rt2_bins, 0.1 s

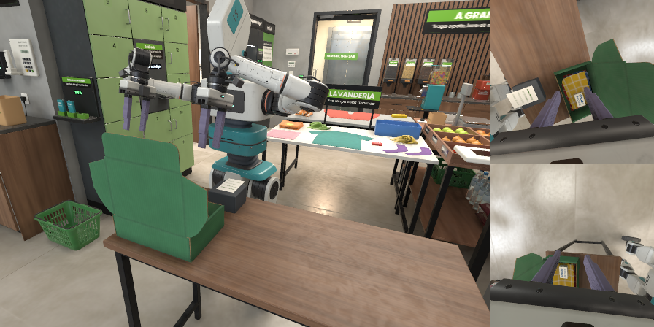R 486 -178 307, 26 0 -97, -97 0 -26, 60. L 485 190 307, 26 0 -97, 97 0 26, 60. Base. Camera 1105 710 558, -79 -49 -36, -53 84 2

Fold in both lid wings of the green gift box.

0 128 128 128 128 128 128 136 128 128 128 128 128 128 135 129 128 130
